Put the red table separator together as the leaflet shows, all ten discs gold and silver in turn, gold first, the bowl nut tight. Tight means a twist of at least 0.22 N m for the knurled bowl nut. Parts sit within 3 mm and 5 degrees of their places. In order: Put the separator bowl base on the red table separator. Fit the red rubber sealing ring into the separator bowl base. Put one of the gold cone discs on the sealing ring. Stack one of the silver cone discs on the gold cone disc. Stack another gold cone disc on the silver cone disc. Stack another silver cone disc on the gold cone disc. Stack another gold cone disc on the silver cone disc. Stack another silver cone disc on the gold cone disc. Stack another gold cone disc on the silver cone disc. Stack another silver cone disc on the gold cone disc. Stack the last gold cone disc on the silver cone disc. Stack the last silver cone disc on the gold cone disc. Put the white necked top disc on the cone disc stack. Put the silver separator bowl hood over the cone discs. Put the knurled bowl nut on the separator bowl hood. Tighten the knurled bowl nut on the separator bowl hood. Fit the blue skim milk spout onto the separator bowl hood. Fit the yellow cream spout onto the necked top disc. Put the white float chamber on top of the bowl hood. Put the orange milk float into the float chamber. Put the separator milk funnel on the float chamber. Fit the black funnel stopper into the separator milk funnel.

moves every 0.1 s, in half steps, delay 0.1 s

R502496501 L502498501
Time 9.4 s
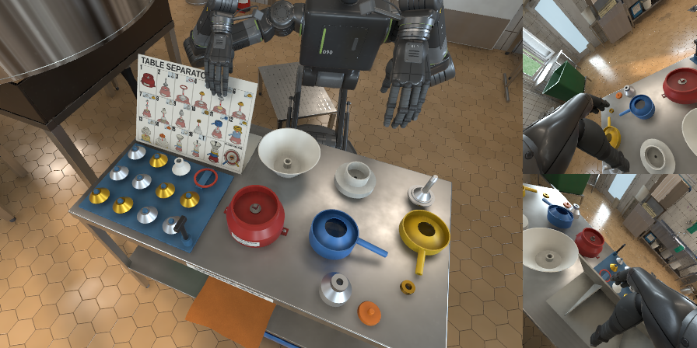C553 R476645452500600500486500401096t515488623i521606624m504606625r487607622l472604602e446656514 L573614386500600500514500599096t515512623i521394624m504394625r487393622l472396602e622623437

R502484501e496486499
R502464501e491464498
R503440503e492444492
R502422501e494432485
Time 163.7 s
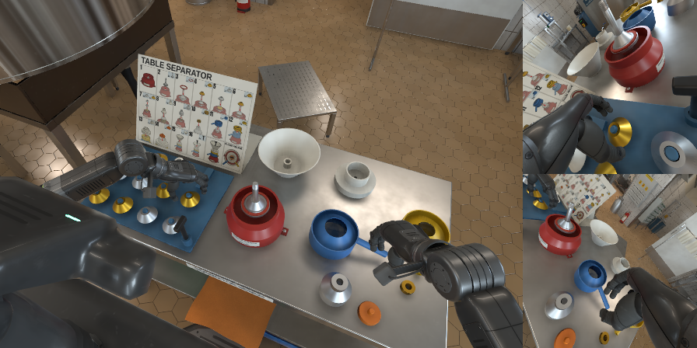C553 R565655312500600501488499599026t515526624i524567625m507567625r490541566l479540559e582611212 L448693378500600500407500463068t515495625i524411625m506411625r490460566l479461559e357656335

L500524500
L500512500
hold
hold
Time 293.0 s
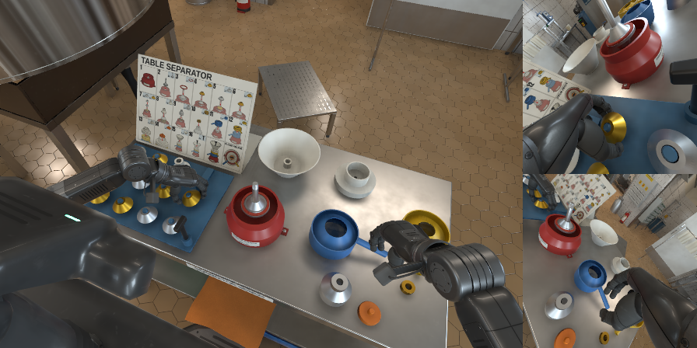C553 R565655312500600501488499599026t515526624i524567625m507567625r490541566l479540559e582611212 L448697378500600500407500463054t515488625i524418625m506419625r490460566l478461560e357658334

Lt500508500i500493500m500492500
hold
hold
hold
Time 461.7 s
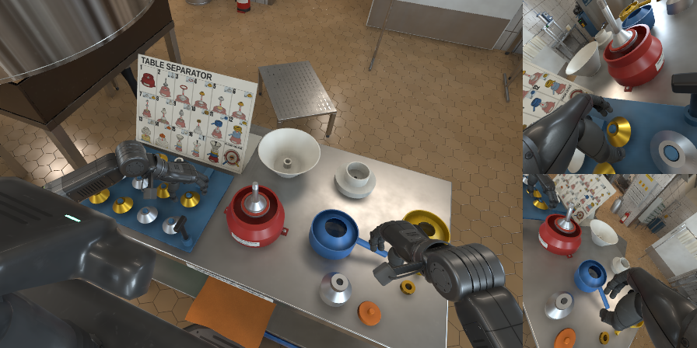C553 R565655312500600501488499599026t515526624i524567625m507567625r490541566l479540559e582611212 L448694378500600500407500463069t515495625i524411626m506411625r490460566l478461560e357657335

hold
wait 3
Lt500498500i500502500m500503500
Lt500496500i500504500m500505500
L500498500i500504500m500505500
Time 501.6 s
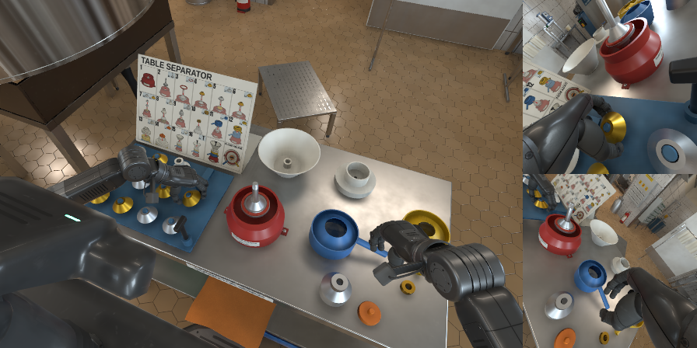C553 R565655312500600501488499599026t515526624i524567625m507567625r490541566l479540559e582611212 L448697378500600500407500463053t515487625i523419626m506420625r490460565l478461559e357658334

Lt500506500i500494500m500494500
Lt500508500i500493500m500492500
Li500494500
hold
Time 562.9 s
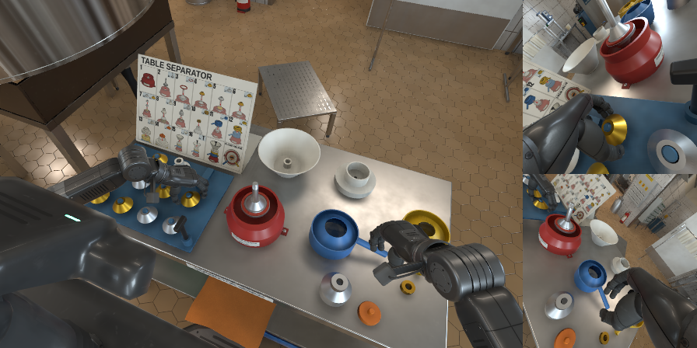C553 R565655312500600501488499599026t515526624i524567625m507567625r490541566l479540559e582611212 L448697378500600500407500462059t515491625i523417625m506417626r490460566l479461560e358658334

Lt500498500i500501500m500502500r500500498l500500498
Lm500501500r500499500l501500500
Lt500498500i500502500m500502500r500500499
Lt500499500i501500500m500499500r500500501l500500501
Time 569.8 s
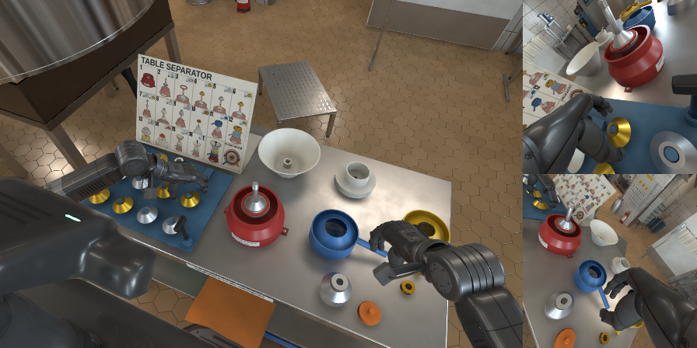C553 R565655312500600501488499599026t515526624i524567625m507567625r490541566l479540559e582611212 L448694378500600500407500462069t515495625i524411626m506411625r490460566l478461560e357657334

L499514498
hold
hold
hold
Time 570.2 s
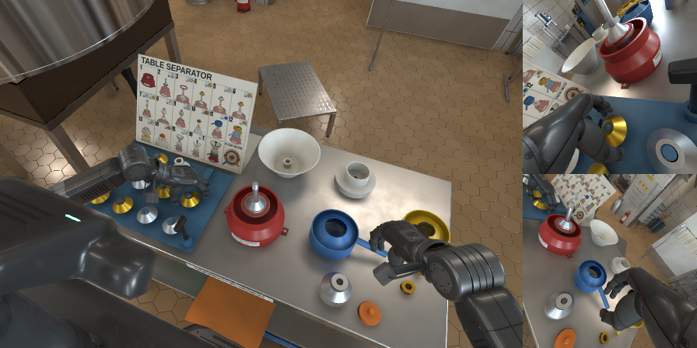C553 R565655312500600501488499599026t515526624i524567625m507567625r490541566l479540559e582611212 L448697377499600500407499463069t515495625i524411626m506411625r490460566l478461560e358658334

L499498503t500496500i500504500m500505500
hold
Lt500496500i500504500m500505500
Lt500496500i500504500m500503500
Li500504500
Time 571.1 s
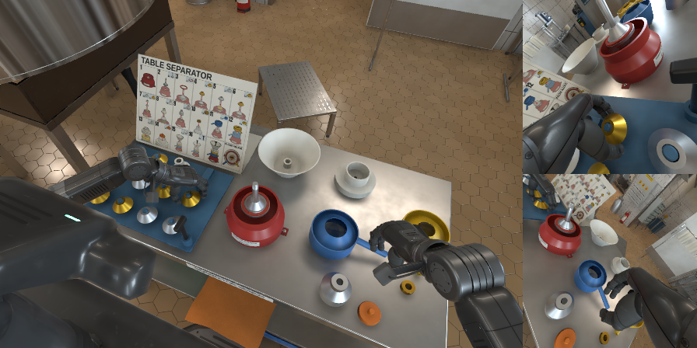C553 R565655312500600501488499599026t515526624i524567625m507567625r490541566l479540559e582611212 L448697378499600500407499463056t515489625i524418625m506419625r490460566l479461559e358658334

Lt500502500i500498500m500498500r500500501
Lt500504500i500495500m500495500
Lt500505500i500493500m500493500
hold
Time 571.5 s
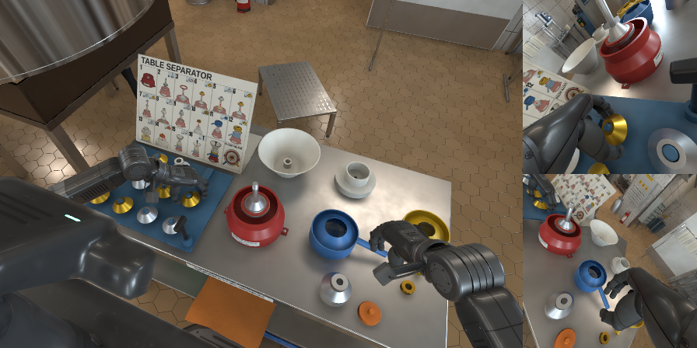C553 R565655312500600501488499599026t515526624i524567625m507567625r490541566l479540559e582611212 L448697378499600500407499463060t515491625i524416625m506417625r490460566l479461560e358658334

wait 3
Lt500498500i500502500m500503500
Lt500496500i500505500m500505500
L500500500m500505500
Lt500496500i500505500m500504500
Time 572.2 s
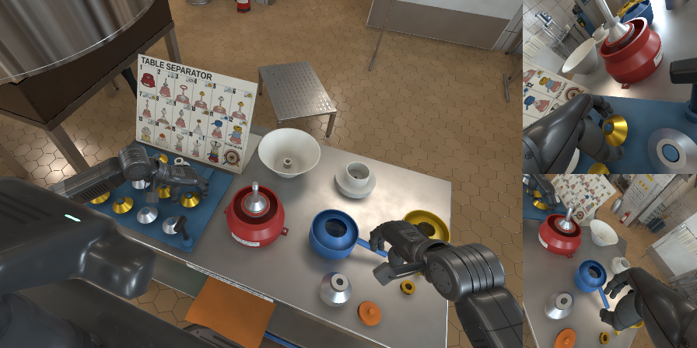C553 R565655312500600501488499599026t515526624i524567625m507567625r490541566l479540559e582611212 L448697378499600500407499463062t515493625i524415625m506415625r490460566l479461560e358658334

Lt500496500
hold
Li500501500m500502500r500500499l500500499
Lt500498500i500502500r500500498l500500498
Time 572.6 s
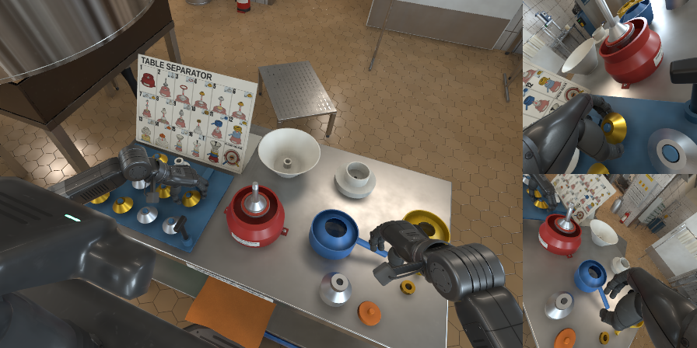C553 R565655312500600501488499599026t515526624i524567625m507567625r490541566l479540559e582611212 L448697378499600500407499463056t515489625i524418626m506418626r490460566l479461560e358658334

Lt500499500i500501500r500500499l499500500
Lm500499500r500500501l500500501
Li500499500r500500501
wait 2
Lt500505500i500494500m500494500
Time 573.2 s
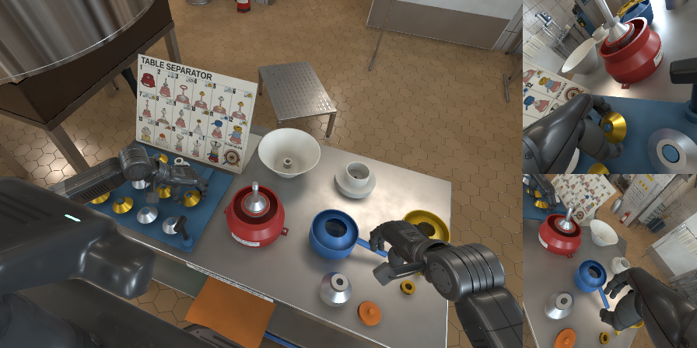C553 R565655312500600501488499599026t515526624i524567625m507567625r490541566l479540559e582611212 L448697378499600500407499463054t515488625i524419626m506419626r490460566l479461560e358658334

Lt500507500i500492500m500493500
Li500494500
hold
hold
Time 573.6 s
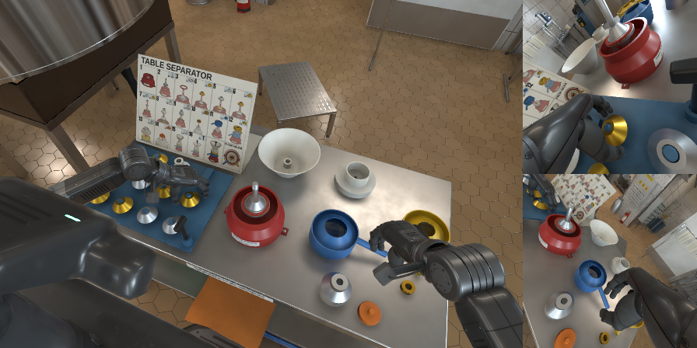C553 R565655312500600501488499599026t515526624i524567625m507567625r490541566l479540559e582611212 L448697378499600500407499463067t515494625i524412626m506412626r490460566l479461560e358658334

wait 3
L500478500
L499456498
L497448499
L497458499
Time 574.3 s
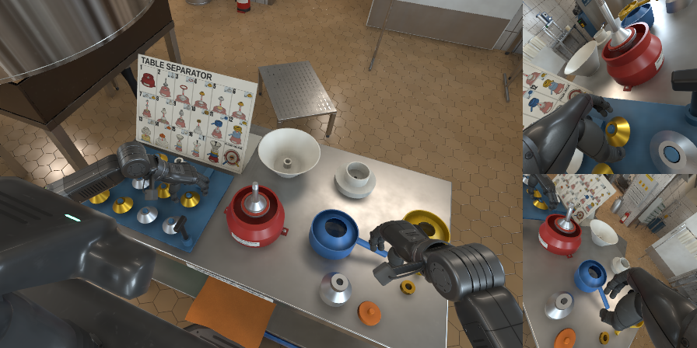C553 R565655312500600501488499599026t515526624i524567625m507567625r490541566l479540559e582611212 L448693378499600500407500463068t515495625i524411626m506412626r490460566l479461560e358657335

L498474501
hold
L500498500
hold
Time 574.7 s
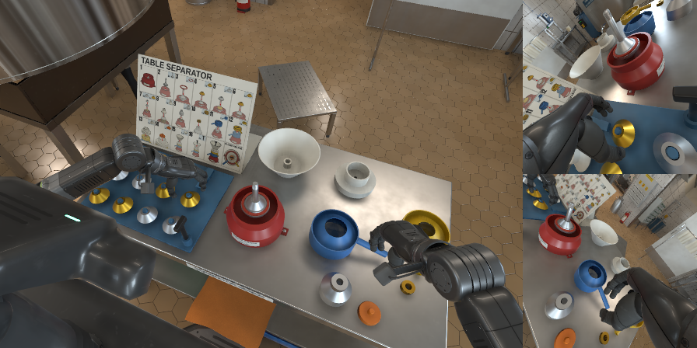C553 R565655312500600501488499599026t515526624i524567625m507567625r490541566l479540559e582611212 L448687377499600500407499463068t515495625i524411626m506412626r490460566l479461560e357655336

L500500500
L500512500
L500524500
L498534501499498498500
L498536501
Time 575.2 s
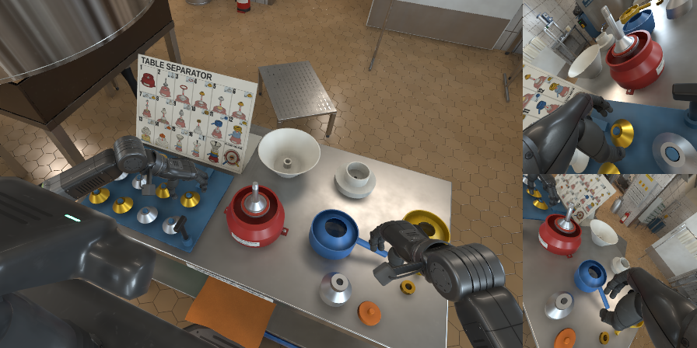C553 R565655312500600501488499599026t515526624i524567625m507567625r490541566l479540559e582611212 L448690377499600500407499463068t515495625i524411626m506412626r490460566l479461560e358656336

L500532500
L500524500502500499500
L498514501
hold
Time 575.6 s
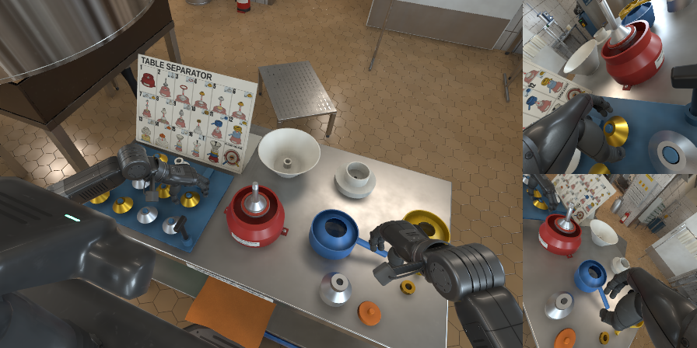C553 R565655312500600501488499599026t515526624i524567625m507567625r490541566l479540559e582611212 L448696378500600500407500462068t515495625i524411626m506412626r490460566l479461560e358658334

hold
hold
Lt500496500i500504500m500505500
L499500498
Lt500496500i500504500m500505500
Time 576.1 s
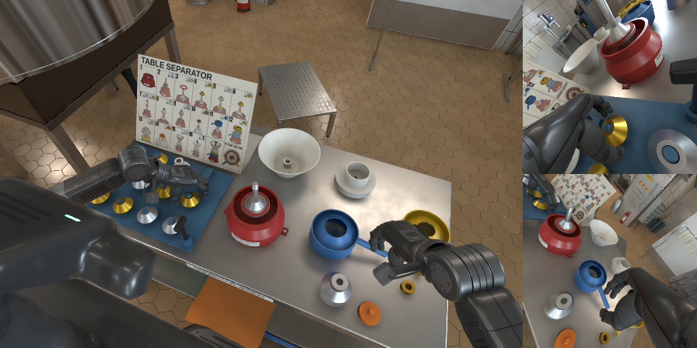C553 R565655312500600501488499599026t515526624i524567625m507567625r490541566l479540559e582611212 L448697378500600500407500462064t515493625i524414626m506415626r490460566l479461560e357658333

L497498499t500496500i500504500m500503500
hold
Lt500499500i500501500
L500500500t500498500i500501500m500502500r500500499l500500499
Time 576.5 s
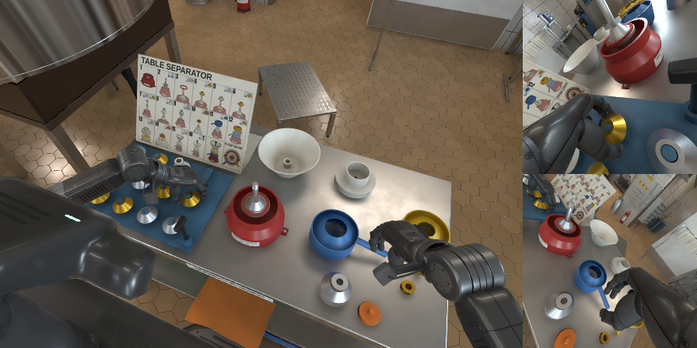C553 R565655312500600501488499599026t515526624i524567625m507567625r490541566l479540559e582611212 L448697377500600500407501462056t515489625i524418626m506418626r490460566l479461560e357658333

Lr500500498l500500498
Lr500500497
Lm500499500r500500501l501500501
hold
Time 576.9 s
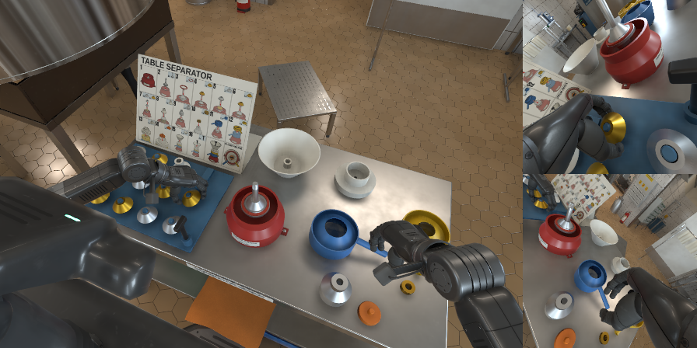C553 R565655312500600501488499599026t515526624i524567625m507567625r490541566l479540559e582611212 L448697377500600500407500462054t515488625i524418626m506420626r490460564l478461558e357658333

hold
Lt500505500i500495500m500494500
Lt500507500i500493500m500492500
hold
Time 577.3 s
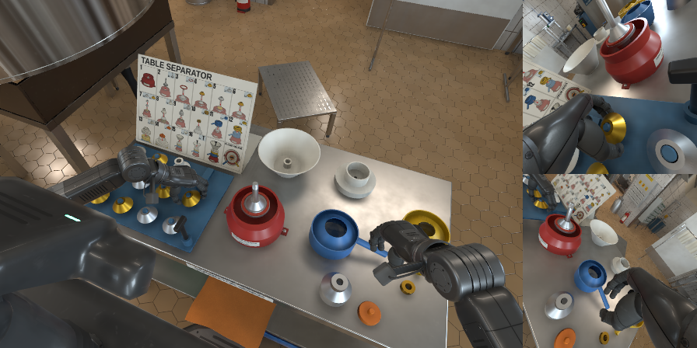C553 R565655312500600501488499599026t515526624i524567625m507567625r490541566l479540559e582611212 L448697377500600500407500462060t515490625i524416626m506416626r490460566l479461560e357658333

hold
hold
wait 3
L500478500
L500456500
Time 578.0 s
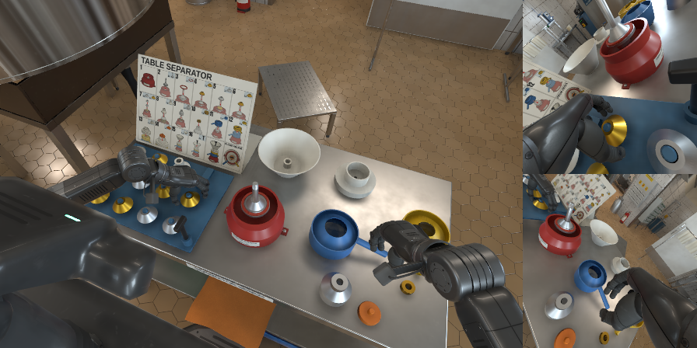C553 R565655312500600501488499599026t515526624i524567625m507567625r490541566l479540559e582611212 L448697377500600500407500462068t515495625i524412626m506411626r490460566l479461560e357658333

L499448503
L498456501
L500474500
hold
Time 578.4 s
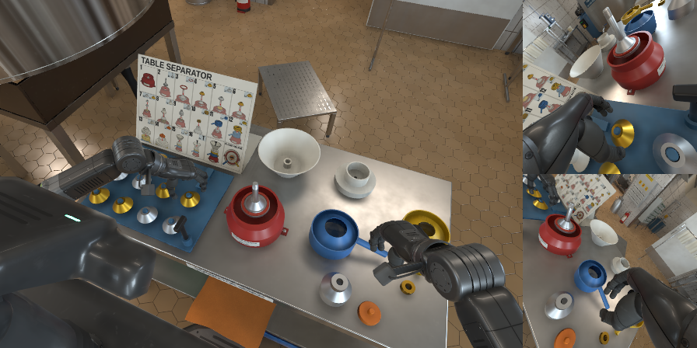C553 R565655312500600501488499599026t515526624i524567625m507567625r490541566l479540559e582611212 L448688377500600500407500462068t515495625i524412626m506411626r490460566l479461560e357656336

hold
hold
hold
L498512501
L498524501
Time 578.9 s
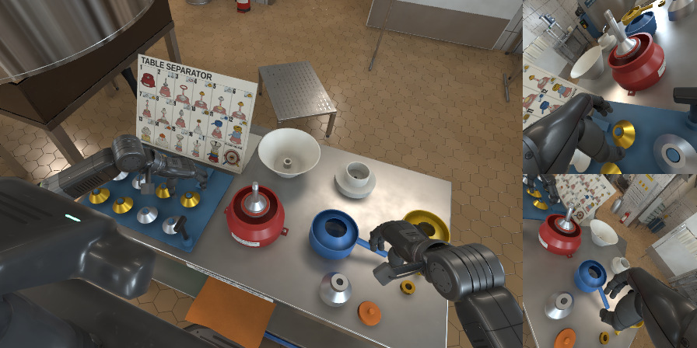C553 R565655312500600501488499599026t515526624i524567625m507567625r490541566l479540559e582611212 L448687378500600500407501462068t515495625i524412626m506411626r490460566l479461560e357655336

L498534501
L498536501
L498532501498500501500
L499524498
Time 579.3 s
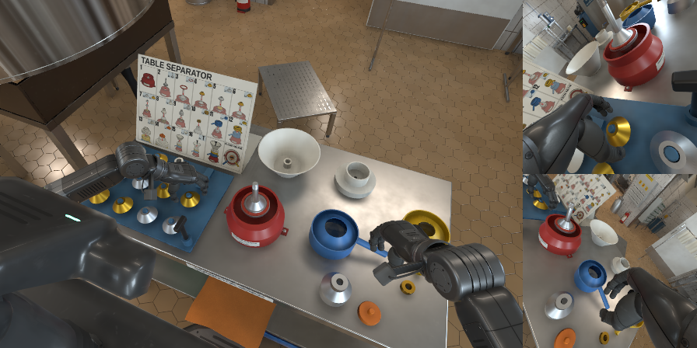C553 R565655312500600501488499599026t515526624i524567625m507567625r490541566l479540559e582611212 L448695378500600500407500462068t515495625i524412626m506411626r490460566l479461560e357657334

L500514500
hold
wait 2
Lt500496500i500504500m500505500
hold
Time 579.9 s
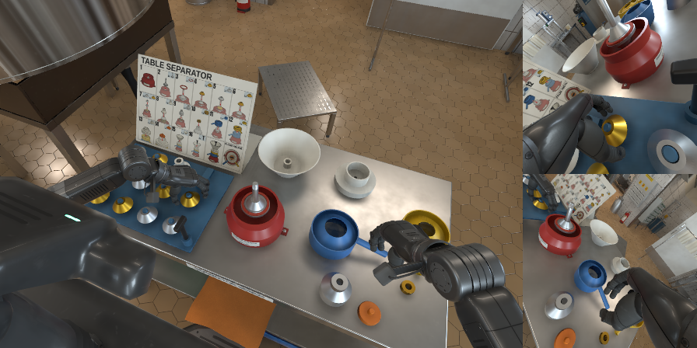C553 R565655312500600501488499599026t515526624i524567625m507567625r490541566l479540559e582611212 L448697378500600499407500463068t515495625i524412626m506411626r490460566l479461560e358658334

Li500504500m500505500
Lt499497500i500504500m500504500
Lt499497500
Lt500497500
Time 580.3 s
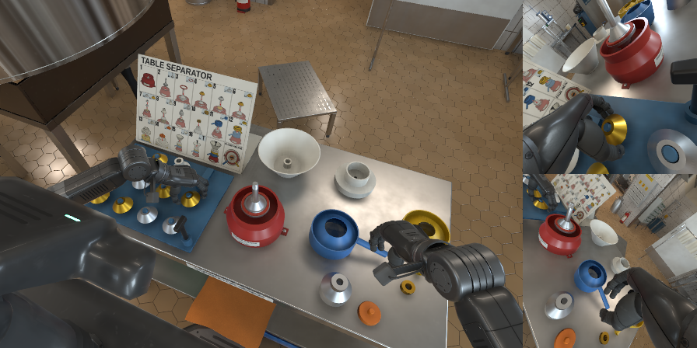C553 R565655312500600501488499599026t515526624i524567625m507567625r490541566l479540559e582611212 L448697378500600500407500463059t515491625i524417626m506417626r490460566l479461560e358658334

L498498501i500501500m500502500r500500499l500500499
Lm501500500r500500501l499500500
Lt500498500i500502500m500501500r500500499l500500499
Lt500499500i500500499m500499500r500500501l500500501
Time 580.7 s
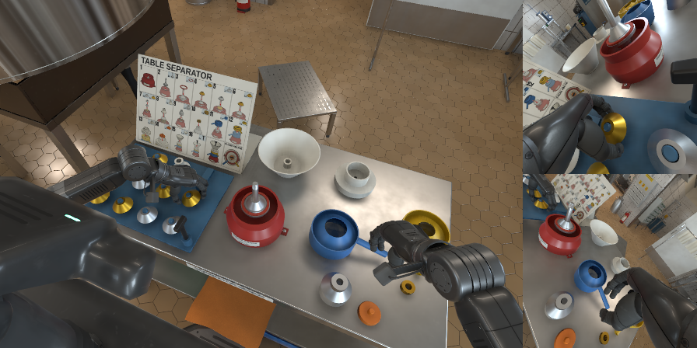C553 R565655312500600501488499599026t515526624i524567625m507567625r490541566l479540559e582611212 L448697378500600500407500463054t515488625i524419626m506419626r490460566l479461559e358658334

Li500499500
Li500499500
hold
hold
Lt500506500i500495500m500494500
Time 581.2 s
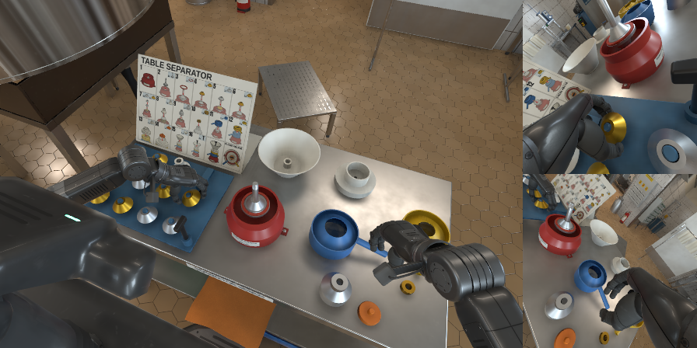C553 R565655312500600501488499599026t515526624i524567625m507567625r490541566l479540559e582611212 L448697378500600500407500463054t515488625i524418625m506419626r490460567l478461560e358658334

Lt500507500i500493500m500493500
hold
hold
hold
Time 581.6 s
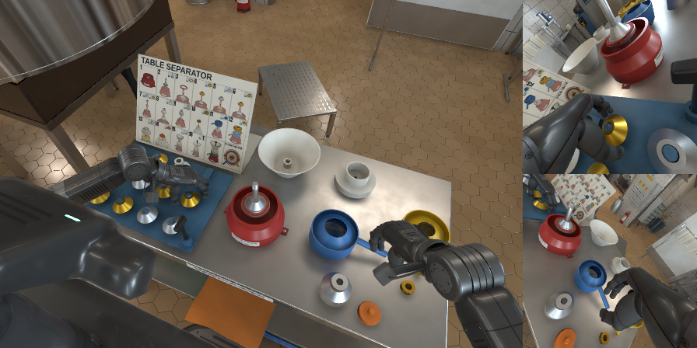C553 R565655312500600501488499599026t515526624i524567625m507567625r490541566l479540559e582611212 L448697378500600500407500463068t515494625i524412625m506412626r490460567l478461560e358658334

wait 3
L499478498
L500456500
L498450501
L500458500
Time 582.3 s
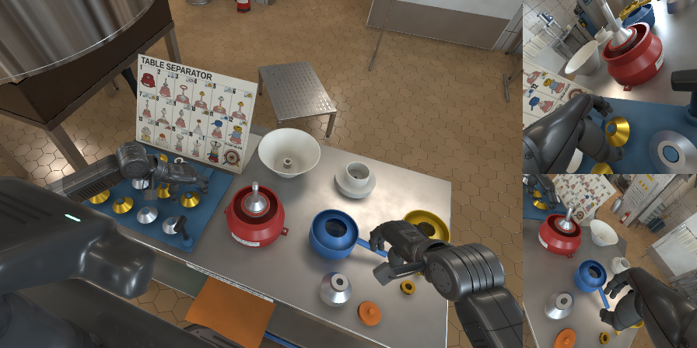C553 R565655312500600501488499599026t515526624i524567625m507567625r490541566l479540559e582611212 L448693378500600500407500462068t515495625i524412625m506412626r490460567l478461560e357657335

L498474501
L498490501
hold
hold
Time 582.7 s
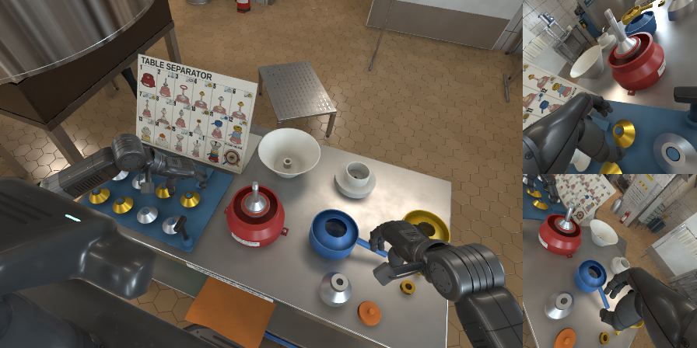C553 R565655312500600501488499599026t515526624i524567625m507567625r490541566l479540559e582611212 L448687378500600500407500462068t515495625i524412625m506412626r490460567l478461560e357655336

L500512500
L500526500
L500534500
L500536500502500499500
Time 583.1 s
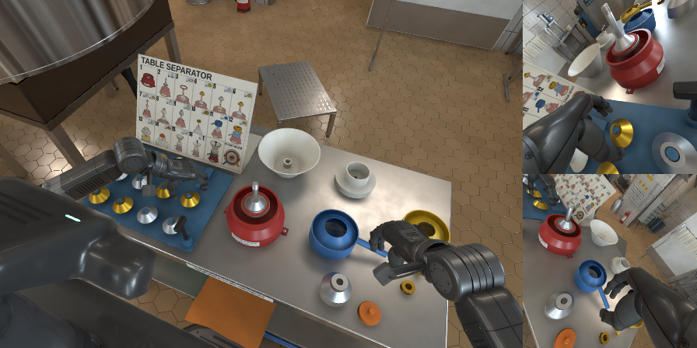C553 R565655312500600501488499599026t515526624i524567625m507567625r490541566l479540559e582611212 L448691378500600499407500463068t515495625i524412625m506412626r490460567l478461560e357656336

L499532498
L499524498
L498514501
hold
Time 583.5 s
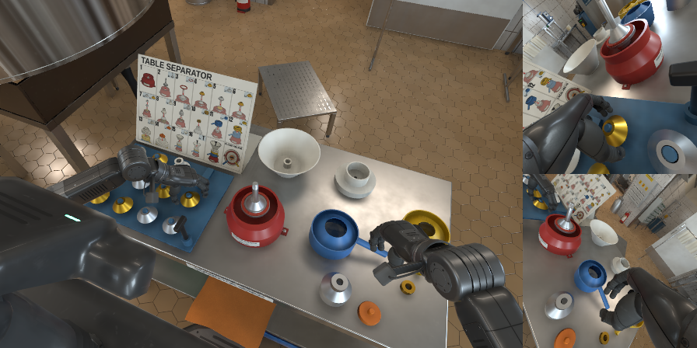C553 R565655312500600501488499599026t515526624i524567625m507567625r490541566l479540559e582611212 L448697377500600500407500463068t515495625i524412625m506412626r490460567l478461560e357658334

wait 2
Lt500496500i500505500m500505500
L500498500
Li500505500m500505500
Lt500497500i500503500m500503500
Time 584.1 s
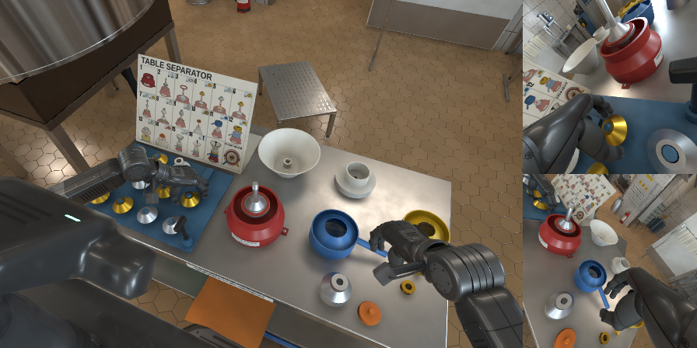C553 R565655312500600501488499599026t515526624i524567625m507567625r490541566l479540559e582611212 L448697378500600500407500463063t515493625i524414625m506414626r490460567l478461560e357658333

Lt500497500
Lt500497500
Li500502500m500502500r500500498l500500499
Li500501500m500501500r500500499
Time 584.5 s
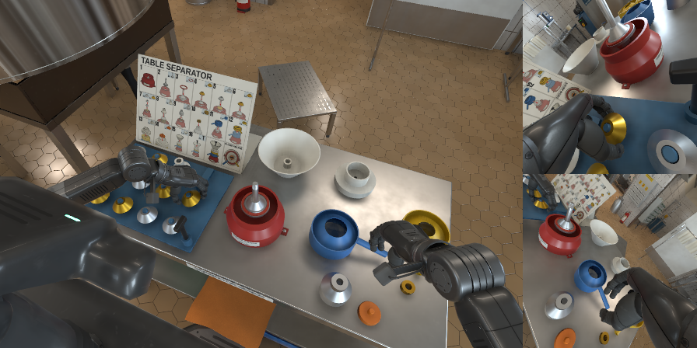C553 R565655312500600501488499599026t515526624i524567625m507567625r490541566l479540559e582611212 L448697378500600500407500463056t515489625i524418625m506418626r490460567l478461560e357658334

Lt500498500i500501500m500502500
L498498501t500499500i500499500m500499500r500500501l501500500
hold
hold
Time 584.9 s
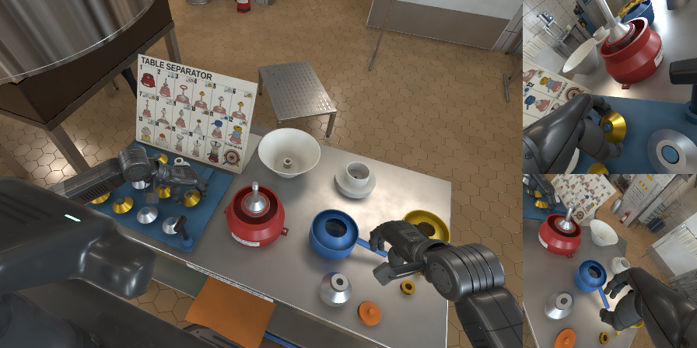C553 R565655312500600501488499599026t515526624i524567625m507567625r490541566l479540559e582611212 L448697378500600500407500463053t515488625i524419625m506420626r490460566l478461559e357658334

hold
Lt500503500i500497500m500497500
Lt500508500i500493500m500493500
hold
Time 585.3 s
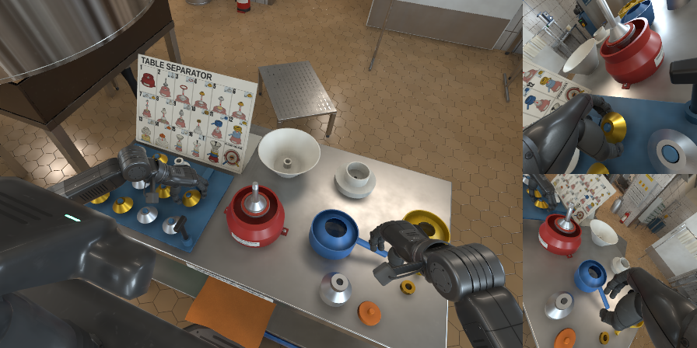C553 R565655312500600501488499599026t515526624i524567625m507567625r490541566l479540559e582611212 L448697378500600500407500463055t515488625i524418625m506418626r490460566l479461559e357658334

hold
hold
hold
hold
L499478498
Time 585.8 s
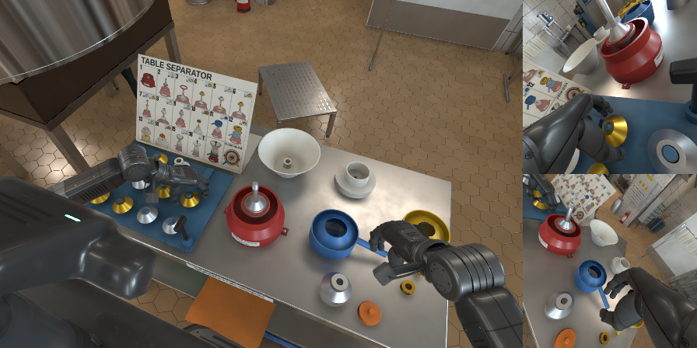C553 R565655312500600501488499599026t515526624i524567625m507567625r490541566l479540559e582611212 L448697378500600500407500463069t515496625i524412625m506412626r490460566l479461559e357658334

L499458498
L500450500
L500458500
L498474501
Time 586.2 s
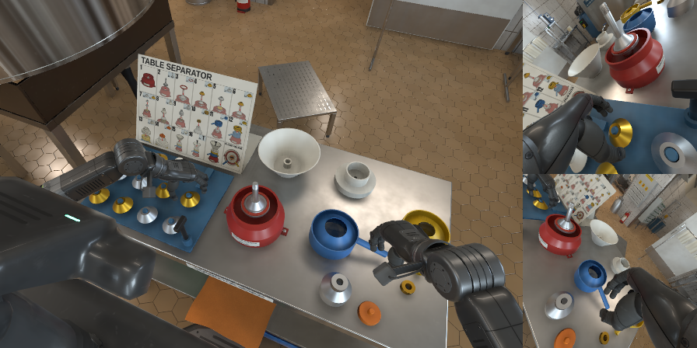C553 R565655312500600501488499599026t515526624i524567625m507567625r490541566l479540559e582611212 L448689377500600500407500463069t515496625i524412625m506412626r490460566l479461559e357656335

L498490501
hold
hold
L500512500
L500524500
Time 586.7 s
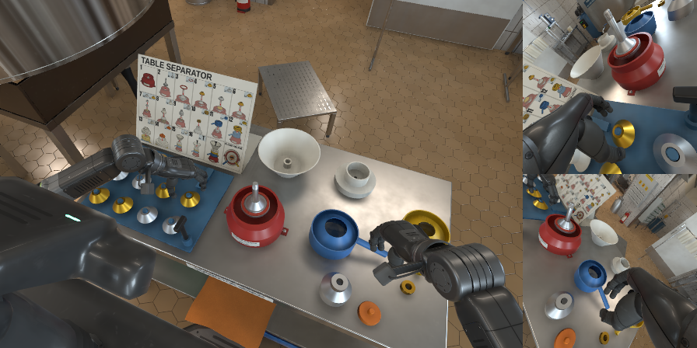C553 R565655312500600501488499599026t515526624i524567625m507567625r490541566l479540559e582611212 L448687377500600500407500463069t515496625i524412625m506412626r490460566l479461559e357655336

L498534501
L499534503
L498532501
L500524500500502500500
